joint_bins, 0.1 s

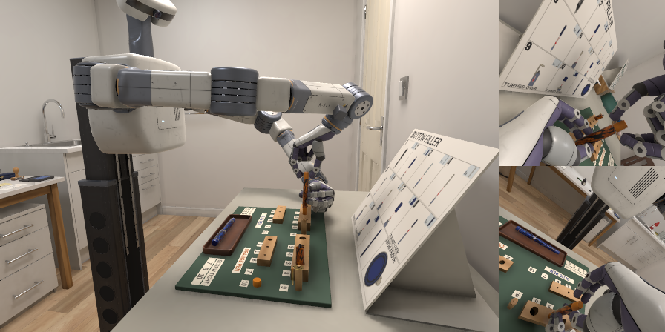R joints 85 8 -89 50 119 -110 -123, 546 -44 952, -4 3 -100, -98 18 5, 19, tips 15 30 124, 24 64 126, 6 63 125, -10 40 66, -22 39 59. L joints 75 20 -127 61 40 55 139, 550 -40 884, -55 -83 5, -82 55 18, 9, tips 15 -33 125, 25 -55 125, 5 -59 125, -10 -43 56, -22 -42 51. Torso joints 690. Base. Camera 570 -825 1121, -22 96 -18, 97 22 -3

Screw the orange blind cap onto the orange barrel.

128 128 128 128 128 128 128 49 128 128 128 128 128 128 128 128 128 128 128 128 128 128 128 128 128 128 128 128 128 128 0 128 128 128 128 128 128 128 128 128 128 128 128 128 128 128 128 128 128 128
